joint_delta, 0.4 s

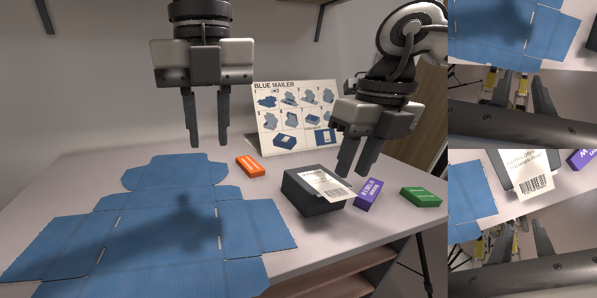R joints 135 61 -109 108 -63 102 -133, 376 -280 170, 0 3 -100, 0 -100 -3, 30. L joints 131 8 -94 78 -50 99 -108, 377 -25 247, 0 -2 -100, 0 -100 2, 30. Torso joints 284. Base. Camera 131 -13 348, 89 -12 -44, -14 -99 0

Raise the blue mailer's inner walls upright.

R449442491495491420534500 L468692459671450459454500 B500500500
